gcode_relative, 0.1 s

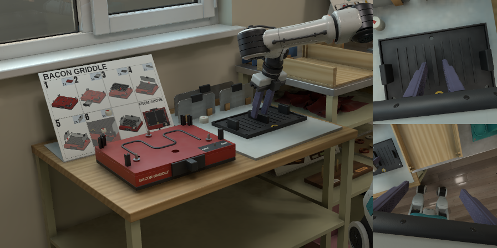R 440 9 457, 0 0 -100, 0 -100 0, 128. L 440 414 47, 31 14 -94, 41 -91 0, 38. Base. Camera -1424 1049 698, 93 -18 -33, -21 -98 -4

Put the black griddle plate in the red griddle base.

T2 G91 G1 X0.2 Y-1.0 Z-1.0
